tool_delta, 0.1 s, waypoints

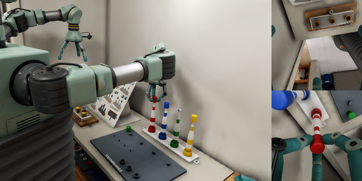R 124 398 998, -1 100 2, -92 -1 40, 16, tips 0 -16 144, 14 9 144, -13 8 143. L -335 254 1211, 0 100 0, 85 0 -52, 142, tips 0 82 147, 71 -41 147, -71 -41 147. Base. Camera 593, 2 34 94, 100 -7 0

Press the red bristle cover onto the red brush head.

R500498499501501500516t500532478i460476461m537478464 L503501502500500500500 B500500500
